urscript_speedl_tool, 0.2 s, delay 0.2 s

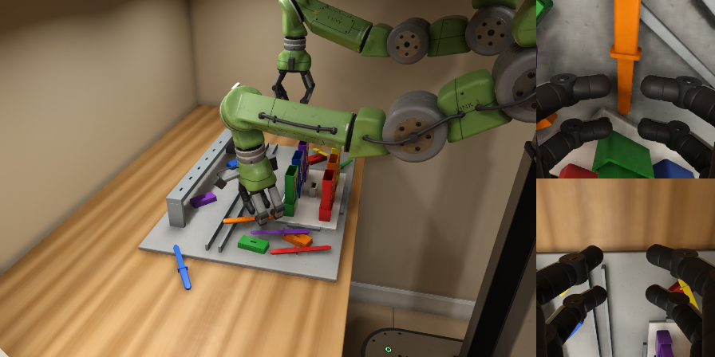R 72 410 1185, 0 100 0, 97 0 -24, 32, tips 18 -24 147, 18 24 146, -18 24 147, -18 -24 147. L -12 526 773, 14 99 7, -42 0 91, 19, tips 18 17 131, 18 -18 130, -18 -17 131, -18 17 131. Base. Camera 549, 0 49 87, 100 0 0

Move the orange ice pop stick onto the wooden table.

speedl(in_tool([0.000, 0.000, 0.000, 0.00, 0.00, 0.00]), a=5) # right
rq_move(189) # right
set_thumb([0.000, 0.000, 0.000]) # right
set_index([0.000, 0.000, 0.000]) # right
set_middle([0.000, 0.000, 0.000]) # right
set_ring([0.000, 0.000, 0.000]) # right
speedl(in_tool([-0.001, 0.003, 0.004, 0.00, 0.00, 0.00]), a=5) # left
rq_move(219) # left
set_thumb([0.000, -0.009, -0.001]) # left
set_index([0.000, 0.008, 0.000]) # left
set_middle([0.000, 0.005, -0.001]) # left
set_ring([0.000, -0.006, 0.001]) # left
set_base([0.000, 0.000, 0.00])
